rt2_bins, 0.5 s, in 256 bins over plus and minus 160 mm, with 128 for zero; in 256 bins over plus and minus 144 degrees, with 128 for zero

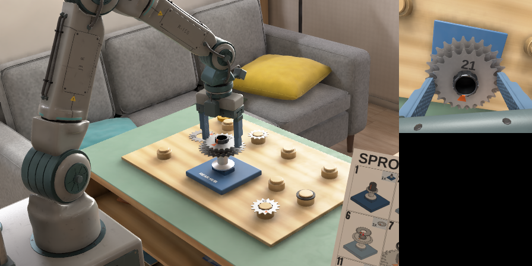R 501 -19 121, 0 0 -100, 27 -96 0, 85. Base. Camera -430 -1121 850, 55 71 -44, 77 -64 -6

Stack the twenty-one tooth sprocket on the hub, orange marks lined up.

0 128 128 125 128 128 128 81 128 128 128
